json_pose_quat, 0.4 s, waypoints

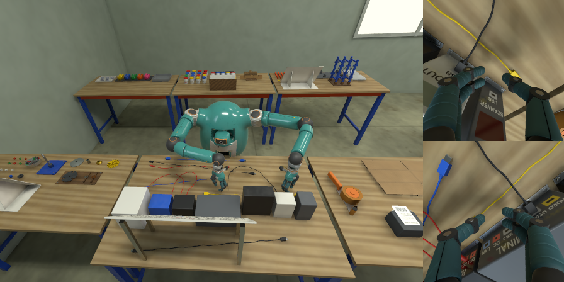R 471 -24 948, 2 -2 -100, 65 76 0, 29, tips 0 -23 145, 12 22 147, -12 23 147. L 470 410 948, 8 3 -100, -63 78 -3, 29, tips 0 24 146, 12 -23 147, -12 -22 146. Base. Camera 1272 28 1966, -78 -8 -63, -7 100 -4
{"right": {"position": [0.471, -0.024, 0.948], "rotation": [0.010, 0.345, 0.938, -0.006], "gripper": 0.029, "thumb": [0.000, -0.023, 0.145], "index": [0.012, 0.022, 0.147], "middle": [-0.012, 0.023, 0.147]}, "left": {"position": [0.470, 0.410, 0.948], "rotation": [0.045, -0.334, 0.941, -0.002], "gripper": 0.029, "thumb": [0.000, 0.024, 0.146], "index": [0.012, -0.023, 0.147], "middle": [-0.012, -0.022, 0.146]}, "base": [0.000, 0.000, 0.000]}

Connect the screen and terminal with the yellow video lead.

{"right": {"position": [0.461, -0.056, 0.948], "rotation": [0.011, 0.539, 0.842, -0.004], "middle": [-0.012, 0.023, 0.146]}, "left": {"position": [0.459, 0.437, 0.947], "rotation": [0.040, -0.525, 0.850, 0.009]}}
